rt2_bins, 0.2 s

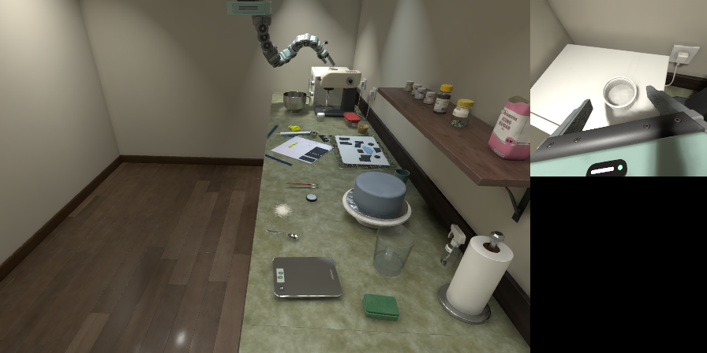R 698 205 1274, 62 35 -70, 49 -87 0, 110. Base. Camera 303 -2625 1727, -5 86 -50, 100 6 0

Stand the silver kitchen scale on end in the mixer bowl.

0 128 128 128 128 128 128 0 127 128 128
